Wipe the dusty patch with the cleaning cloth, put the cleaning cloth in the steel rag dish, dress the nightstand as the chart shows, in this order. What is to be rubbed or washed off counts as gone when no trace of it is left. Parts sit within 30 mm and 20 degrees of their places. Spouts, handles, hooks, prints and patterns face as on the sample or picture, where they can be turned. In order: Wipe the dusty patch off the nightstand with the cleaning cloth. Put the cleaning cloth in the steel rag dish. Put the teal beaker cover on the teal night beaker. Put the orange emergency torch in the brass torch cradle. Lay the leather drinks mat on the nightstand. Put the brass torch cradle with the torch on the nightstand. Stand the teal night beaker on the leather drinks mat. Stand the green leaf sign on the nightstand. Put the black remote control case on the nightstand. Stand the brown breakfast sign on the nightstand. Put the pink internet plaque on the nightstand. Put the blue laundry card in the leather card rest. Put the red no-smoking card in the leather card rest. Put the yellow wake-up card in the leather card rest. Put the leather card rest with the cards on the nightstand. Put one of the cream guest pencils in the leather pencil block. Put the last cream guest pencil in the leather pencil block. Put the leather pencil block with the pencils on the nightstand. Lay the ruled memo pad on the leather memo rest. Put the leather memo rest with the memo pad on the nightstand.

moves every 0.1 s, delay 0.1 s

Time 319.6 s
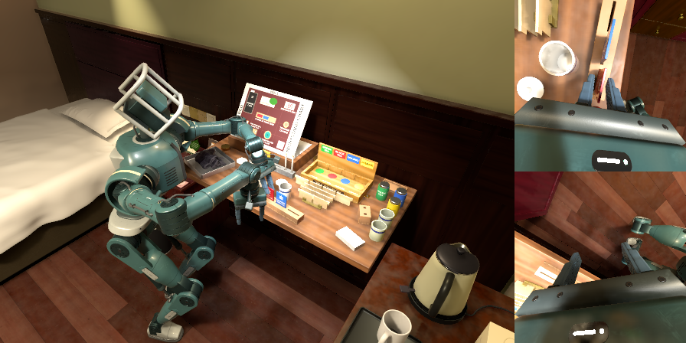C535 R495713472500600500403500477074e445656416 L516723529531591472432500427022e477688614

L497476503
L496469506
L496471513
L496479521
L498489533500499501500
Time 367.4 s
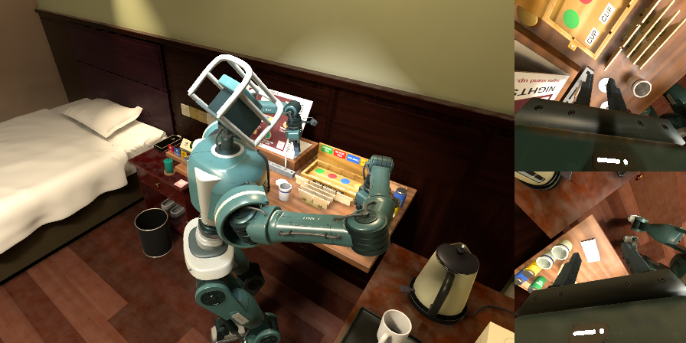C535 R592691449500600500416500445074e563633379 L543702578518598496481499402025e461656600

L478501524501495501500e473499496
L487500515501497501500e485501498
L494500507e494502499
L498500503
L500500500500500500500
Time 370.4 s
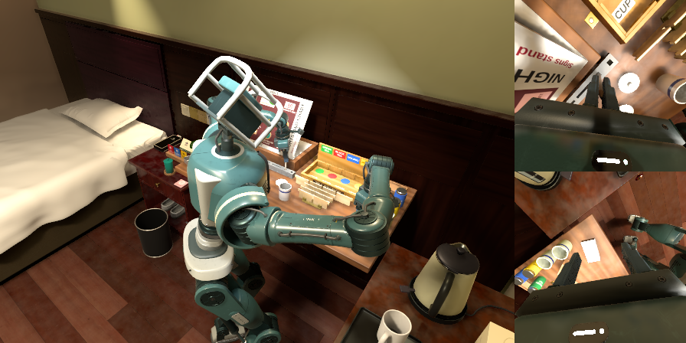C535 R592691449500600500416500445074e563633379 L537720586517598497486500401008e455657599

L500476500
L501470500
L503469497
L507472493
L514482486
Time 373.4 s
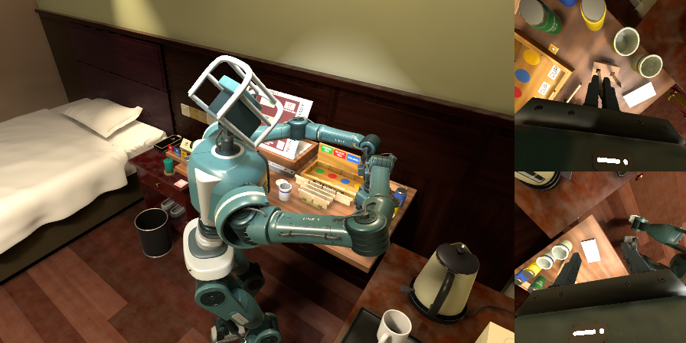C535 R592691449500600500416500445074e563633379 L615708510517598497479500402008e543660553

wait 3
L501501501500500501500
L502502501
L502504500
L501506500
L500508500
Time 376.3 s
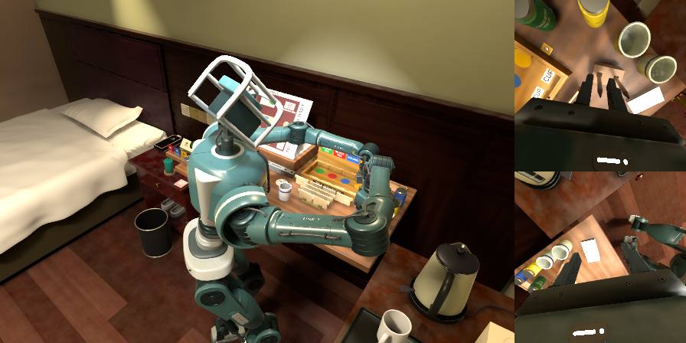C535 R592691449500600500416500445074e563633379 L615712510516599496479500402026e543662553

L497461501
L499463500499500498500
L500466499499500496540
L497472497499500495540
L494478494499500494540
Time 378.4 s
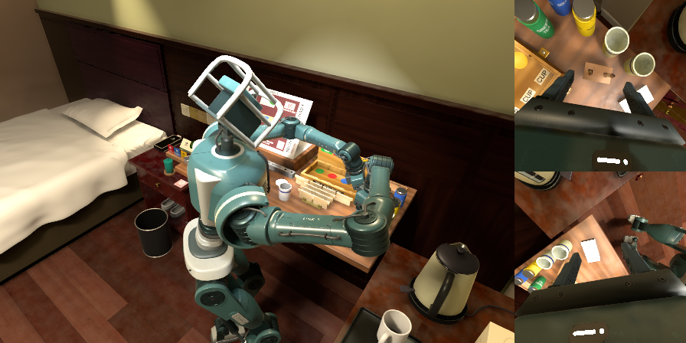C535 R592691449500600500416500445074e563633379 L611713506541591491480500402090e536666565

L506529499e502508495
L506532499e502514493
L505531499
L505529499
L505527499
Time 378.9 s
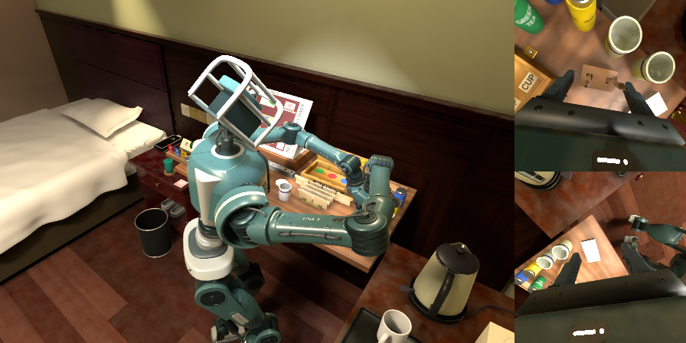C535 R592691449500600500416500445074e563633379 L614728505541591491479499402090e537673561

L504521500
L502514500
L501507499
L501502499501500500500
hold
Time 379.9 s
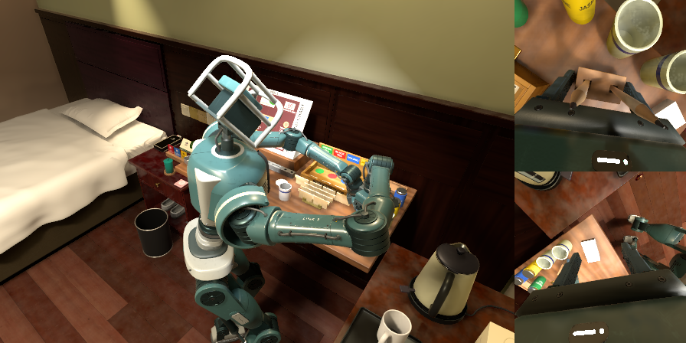C535 R592691449500600500416500445074e563633379 L615736505541591492479500402081e538676559

L500500500500500500460
L500500500500500500490
L500500500500500500490
L500500500500500500490
hold
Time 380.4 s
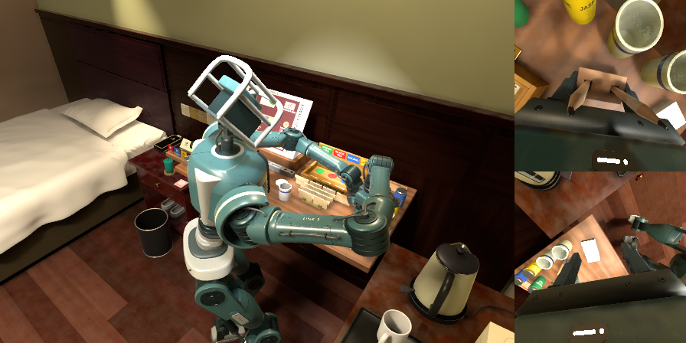C535 R592691449500600500416500445074e563633379 L615736505541591492480500402072e538676559

hold
hold
hold
R500504503 L500494499
R500509507 L500486500
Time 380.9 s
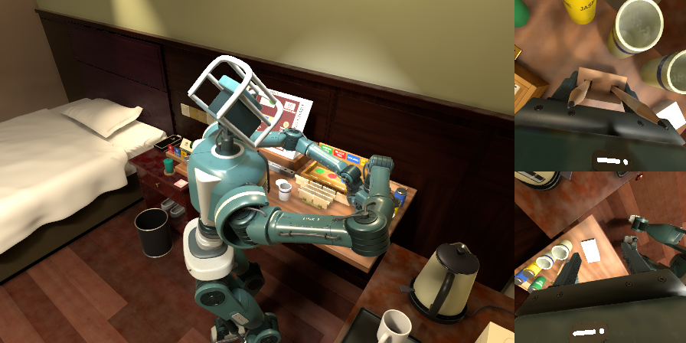C535 R592691449500600500416500445074e563633379 L615736505541591492480500402072e538676559

R501517514 L500475501
R501524520 L498469503
R502532525 L495472509500498500500
R503536528 L492480517500497500500
R502538530 L487486527499495500500
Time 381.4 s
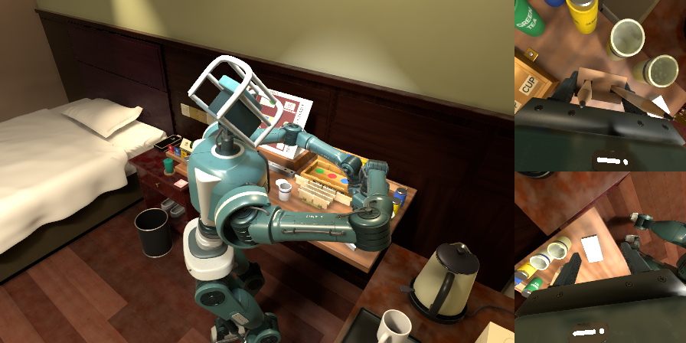C535 R592703458500600500416500445074e569639389 L614724508541591493481501402072e536670564

R502537531 L481489537500494500500
R501534528 L477492544500493500500
R501529523 L476494547500493500500
R501520516 L476496548500492500500
R501512510 L475498549500492500500
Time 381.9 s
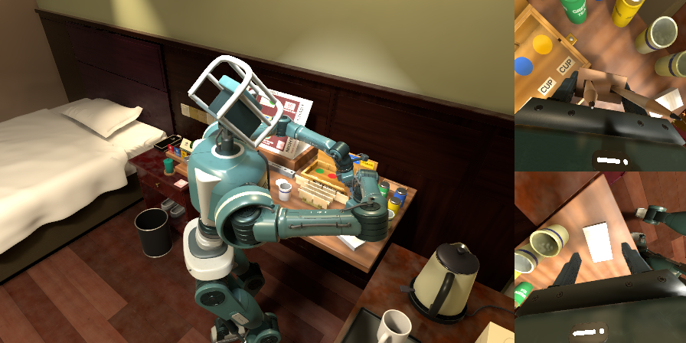C535 R593722473499600500416499445074e573647403 L602719531542591498494500400072e522668581

L475499549500492500500e465494527
R500501501 L475499548500492500500e463493525
L475499548500492501500e462495522
L475499549500492501500e462495519
R500500500 L475500549500492500500e460496517
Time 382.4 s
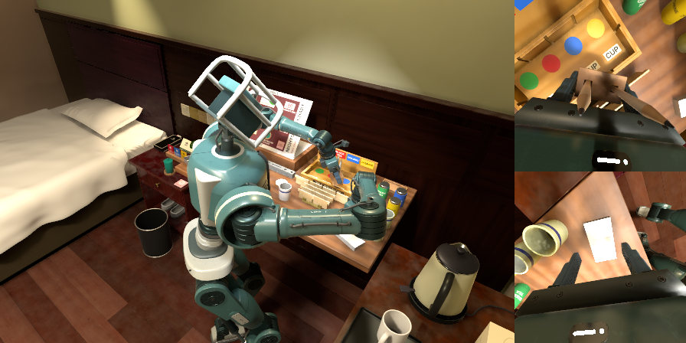C535 R593723474500600500416500445074e573648404 L588719557542591504509500400072e502665594

L475499547501493500500e462493514
L477499544501493500500
L481498539500494500500
L485500529500495500500
L491499518500497500500
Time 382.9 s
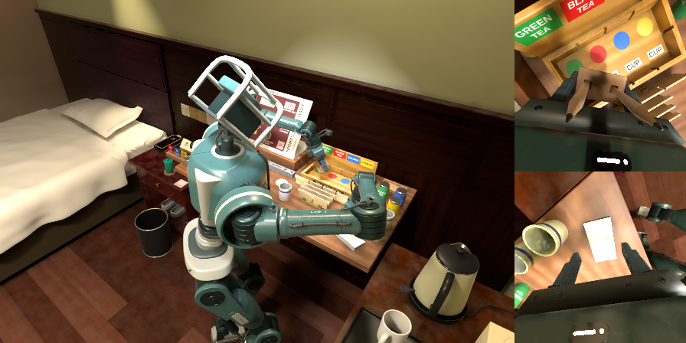C535 R593723474500600500416500445074e573648404 L577719579541591509521500402072e485663599

L496499507
hold
hold
R499504501
R498510501
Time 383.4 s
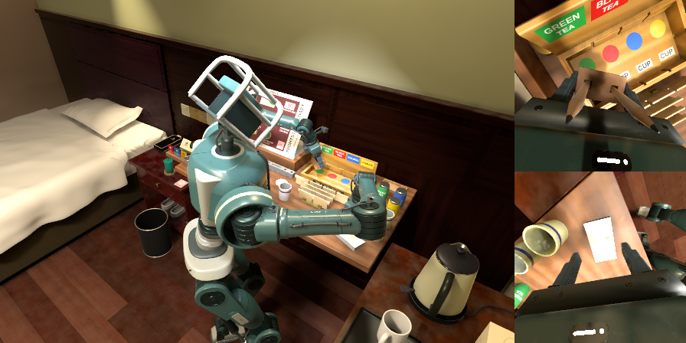C535 R593723474500600500416500445074e573648404 L576719581541591509522500402072e483663599

R498518501
R499523500
R499525500e501509505
R500523500
R500518500
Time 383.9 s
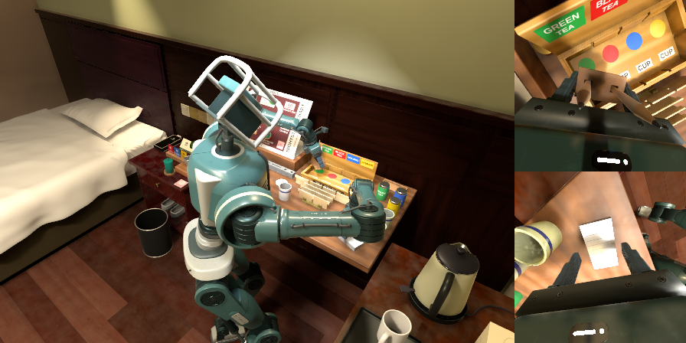C535 R593735475500600500416500445074e574653407 L576719581541591509522500402072e483663599

R500513500
hold
R499502500
hold
R500500500500500499460
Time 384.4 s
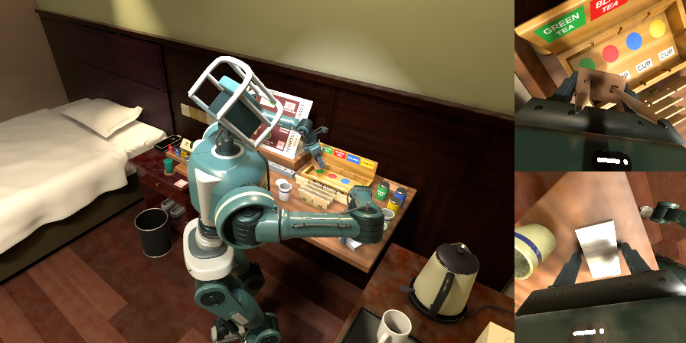C535 R593738475500600500416500445074e574655407 L576719581541591509521500402072e483663599

R501500499500500499460
R500500500500500500460
R500499500500500500460
R500499500500500500460
R500500500500500500490
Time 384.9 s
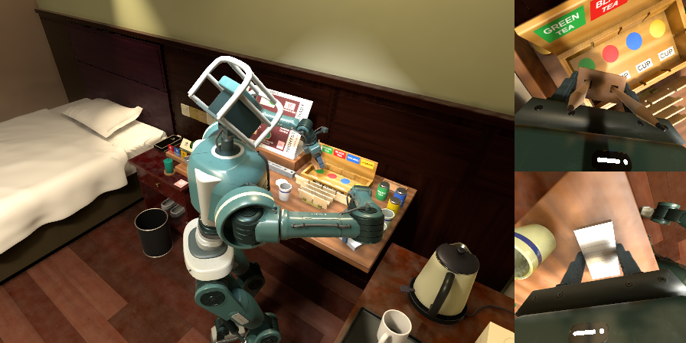C535 R593738475500600500416500445055e574655407 L576719581541591509522500402072e483663599

R500500500500500500490
R500500500500500500490
hold
hold
hold
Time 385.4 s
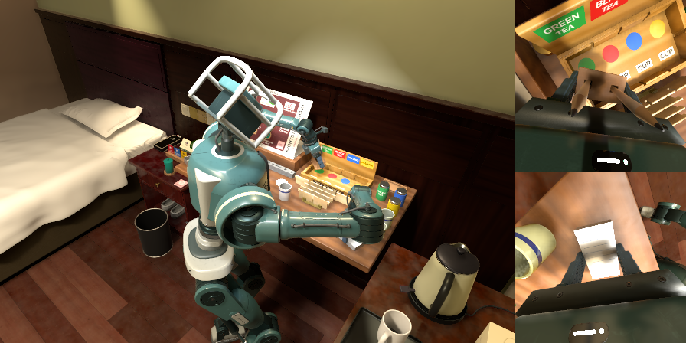C535 R593738475500600500416500445055e574655407 L576719581541591509522500402072e483663599

hold
R499493500 L499496496
R499486500 L498491491
R500477499 L497484482
R500472497500499500500 L496478474
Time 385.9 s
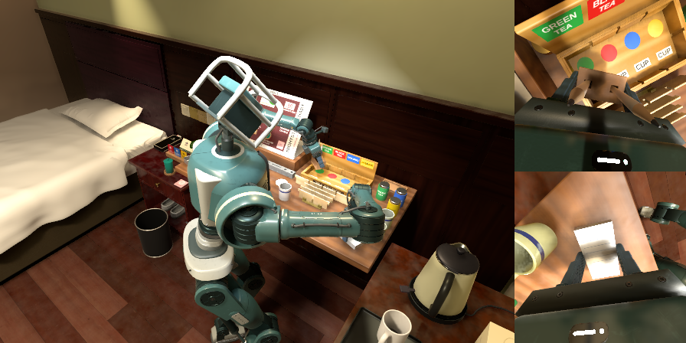C535 R593733475500600500416500445055e574652406 L576716577541591509522500402072e484662599

R498472492500496500500 L495472467
R497477485500493500500 L495469464
R495482476500489501500 L495471465
R494484468500485501500 L495474470
R493484463499483500500 L496482478
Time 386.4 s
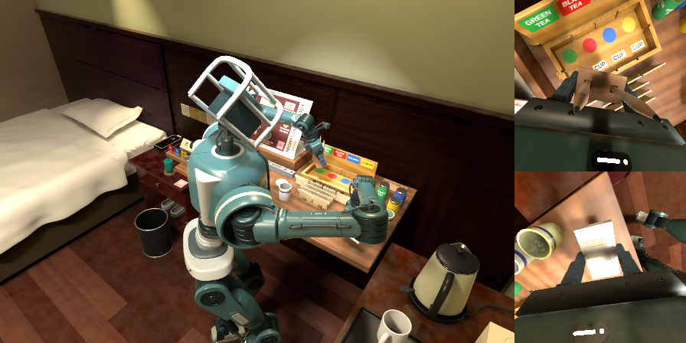C535 R591722467500600500424500435055e572646395 L573703561541591509521500402072e490659598

R492483461499482500500 L498488487
R492483460500481500500 L499495494
R492484460500481501500
R492484460499481501500
R492483460499481500500e478493464 L500499500
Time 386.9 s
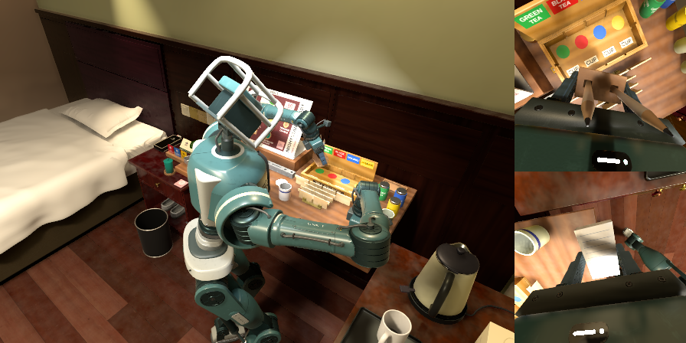C535 R587713444500600500453500412055e563643374 L573699556541591509521500402072e492659598

R493483461500481500500
R492483460500481501500
R492484460499482501500
R493484461499482500500
R493485464500483500500
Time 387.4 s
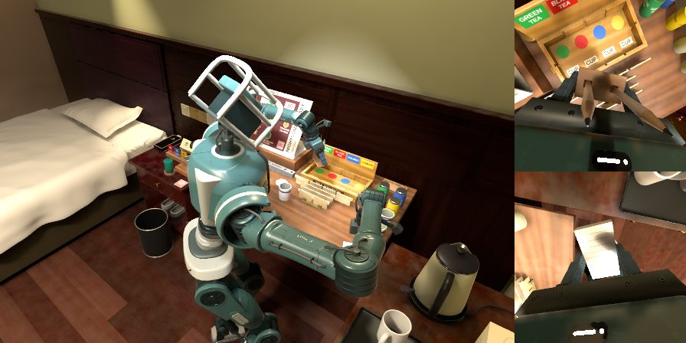C535 R583704423500600500486500401055e549643356 L573699556541591509521500402072e492659598

R494486468500484500500
R496489477500489500500
R497494486499493500500
R499497493
R500499498
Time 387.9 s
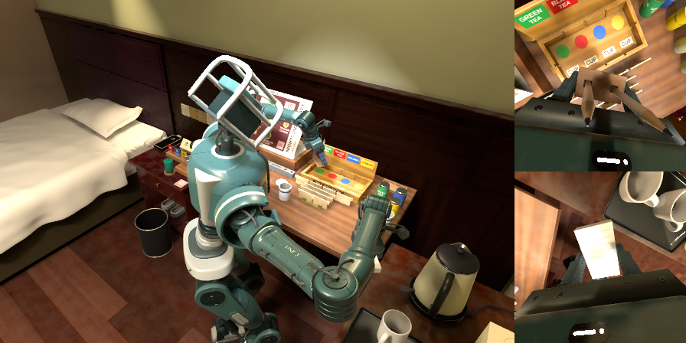C535 R581700412500600500504500400055e541646348 L573699556541591509521500402072e492659598

hold
hold
hold
B499500502
B500499506
B500498513
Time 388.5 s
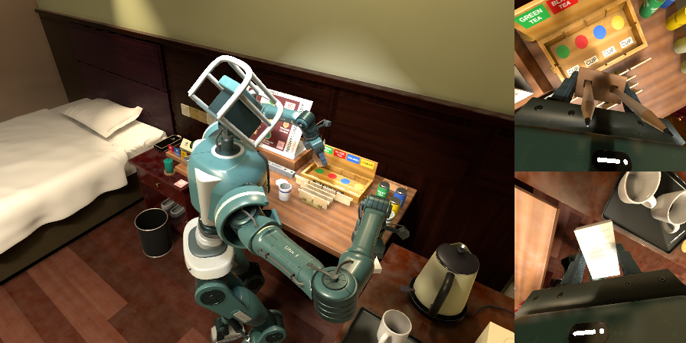C535 R581700412500600500504500400055e541646349 L572699556541591509522500402072e491659598

B500496520
B500495528
B501494534
B501493541
B501491547
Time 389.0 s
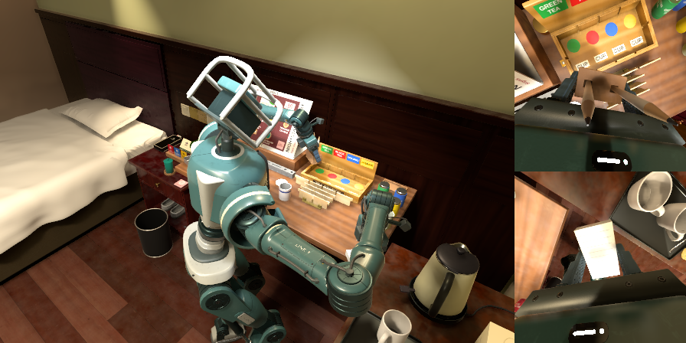C535 R586699421501600500513500401055e554645354 L564699563540591513531500405072e478659596

B501490553
B501489558
B502489563
B502488568
B502487572
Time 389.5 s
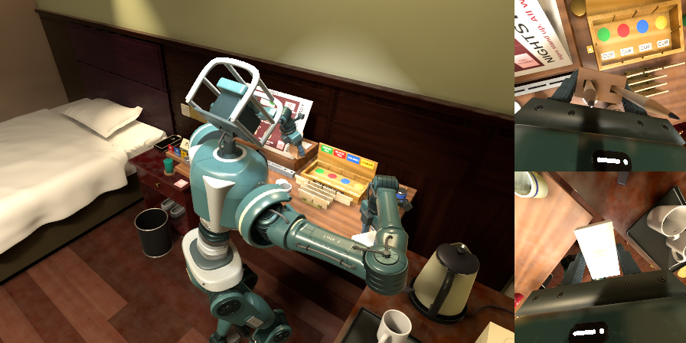C535 R595699441501600500534500406055e579645370 L543699575536591521550500413072e451659589

B502487576
B502486579
B502485582
B502485584
B502485585
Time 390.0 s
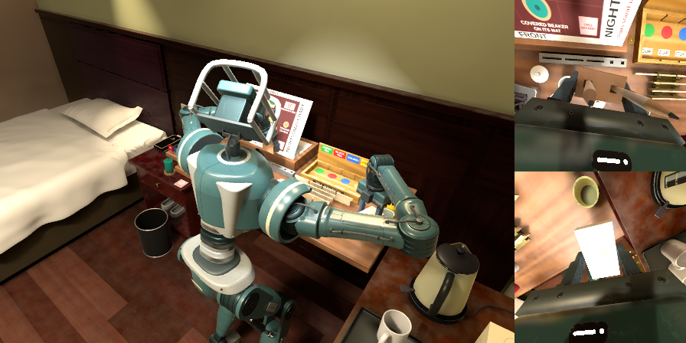C535 R600700473501600500562499421055e605645398 L508699584528591532575500434072e419659571

B502485586
B502484587
B503484587
B503485586
B502485584
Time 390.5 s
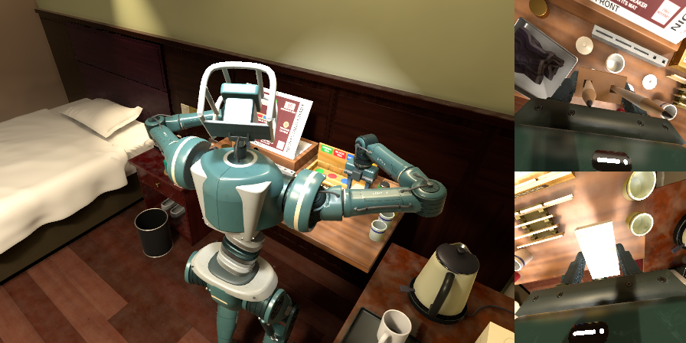C535 R594700506501600500583500445055e623645436 L472699583516591539592500461072e392659542

B502485582
R500499499 B502486580
B502487577
B502487573
B502487569
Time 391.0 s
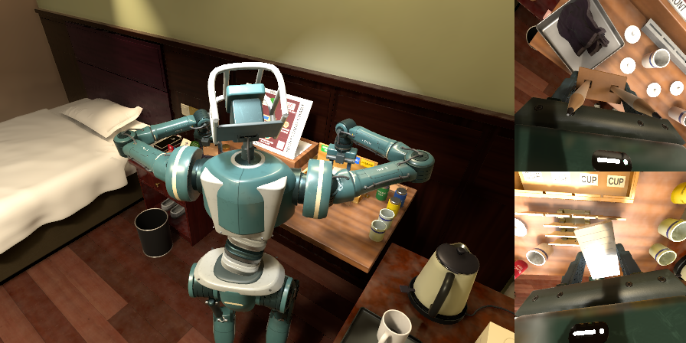C535 R580699532501600500596499471055e627645473 L441699571505591542599500489072e376659509

B501488564
B501490559
B501491554
B501492548
B501492541
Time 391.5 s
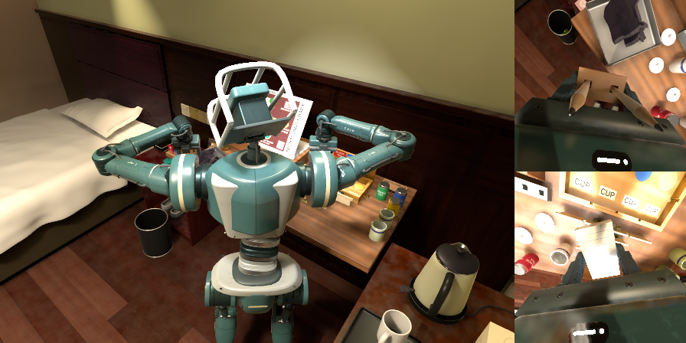C535 R565699548501600500600499492055e624645501 L421699557496591542600500510072e371659482

B501493535
B500495528
B500496522
B500498515
B500499508
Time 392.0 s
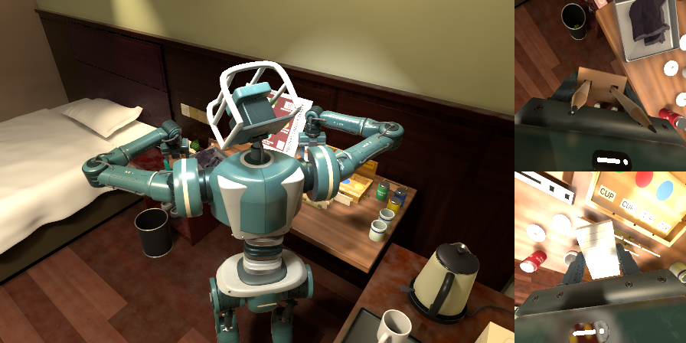C535 R558699555501600501600499502055e621645513 L414699549492591541598500520072e370659470

hold
hold
hold
hold
R501499500
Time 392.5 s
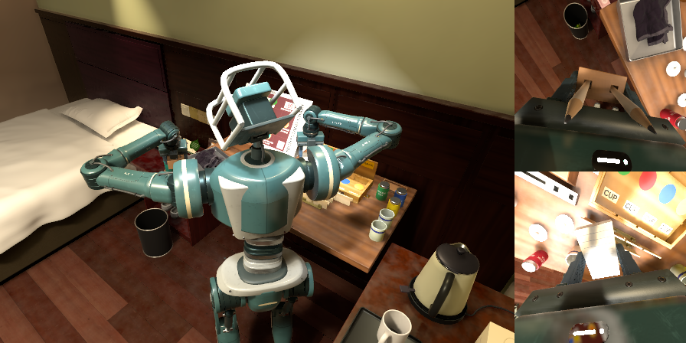C535 R557699555500600501600500502055e621646514 L413699549491591541598500520072e370659469

R506497499500499500500
R513494499500497500500
R525488498500494500500
R537484497500492500500
R546483496500490500500
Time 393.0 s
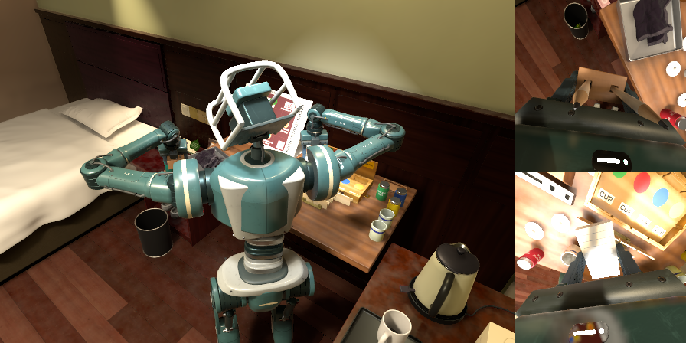C535 R567695554500600501600500510055e625648506 L413699549491591541598500520072e370659469

R551485496499488500500
R554488496499487499500
R555492496500488499500
R556496496500488500500
R556498496500487500500
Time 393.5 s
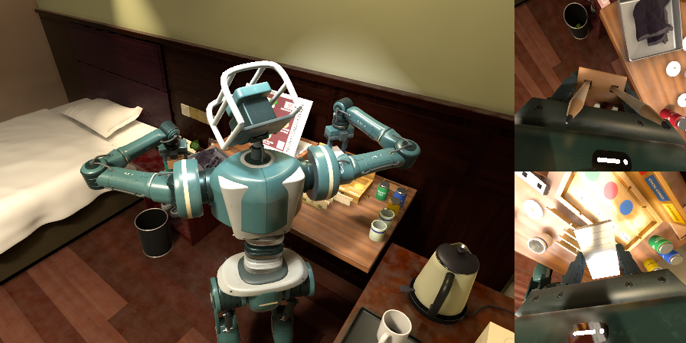C535 R596689552499600501595500531055e632656490 L413699549491591541598500520072e370659469

R556500496499487499500
R556500496500487499500
R555500496500487499500e501511486
R555501496500487500500e501510490
R555505497500487500500e501506491
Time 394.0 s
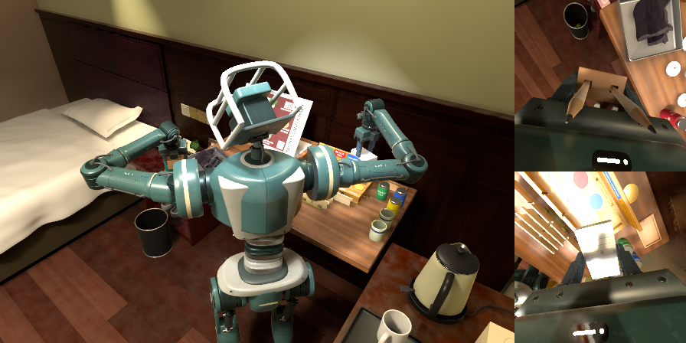C535 R625690550499600500585500553055e634662480 L413699549491591541598500520072e370659469

R554511497500487499500e500505494
R550521497500488499500
R545530498500490499500
R539538497500491499500
R534543498500492499500
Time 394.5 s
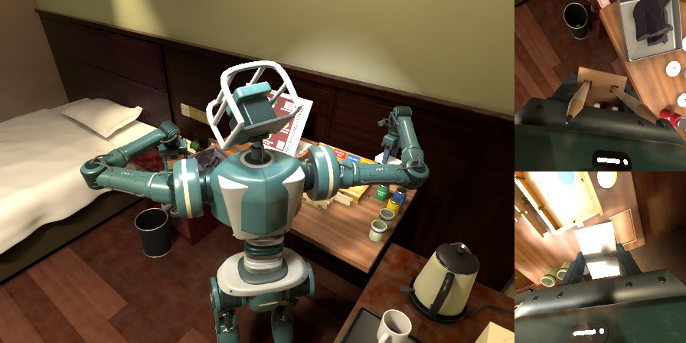C535 R648700549499600500574501567055e634664477 L413699549491591541598500520072e370658469

R530547501500493500500
R526547505500493500500
R518540512500494499500
R510532517500496499500
R502523519
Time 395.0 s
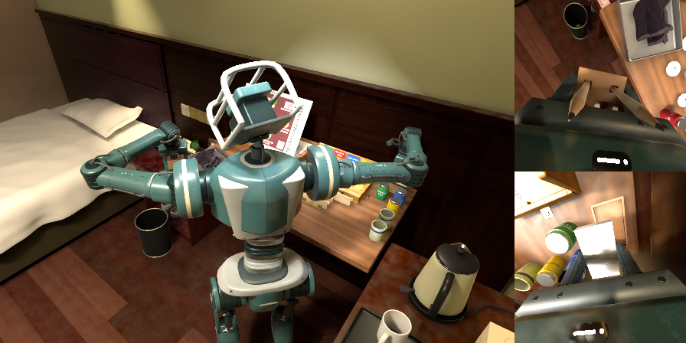C535 R662723551500600499565501576055e634661483 L413699549491591541598500520072e370658469

R498517517
R497515512
R499514506
R500508502
R500502500
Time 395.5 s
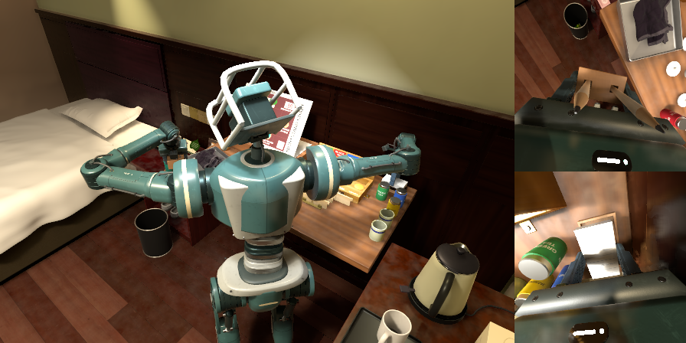C535 R662732557500600499565501576055e632659491 L413699549491591541598500520072e370658469

hold
hold
hold
hold
hold
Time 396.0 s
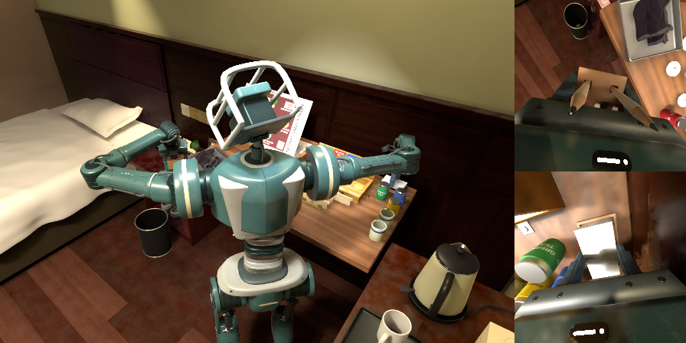C535 R661732557500600499565500576055e632659490 L413699549491591541598500520072e370658469

R501500501501500501500
R502501502502499501500
R502503502
R501505501
R501507500
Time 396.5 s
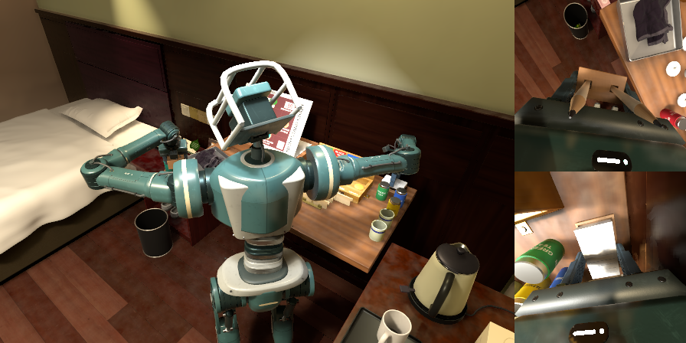C535 R662733558500600502564499577055e632659491 L413699549491591541598500520072e370658469

R500509499
R500509500
R500508501
R500505500
hold
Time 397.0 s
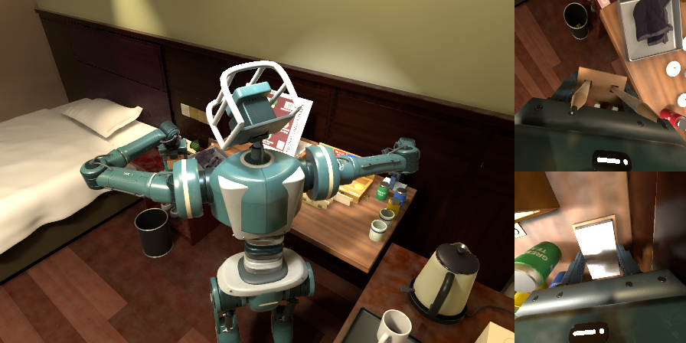C535 R662737558499600501564499577055e632659492 L413699549491591541598500520072e370658469

hold
hold
R501501500500500501518
hold
hold
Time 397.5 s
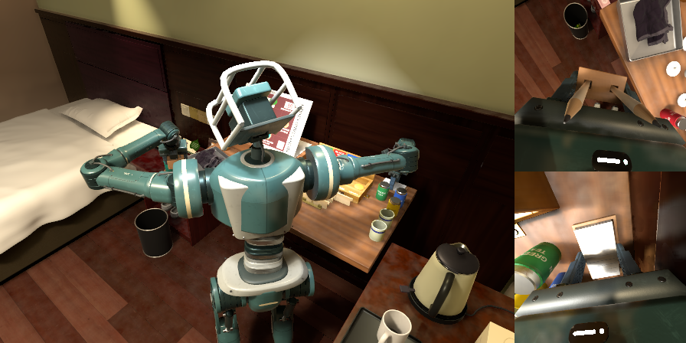C535 R662737558499600501564500577064e631659493 L413699549491591541598500520072e370658469

R501501500500501500500
hold
R500500500
R500499500
R500494500
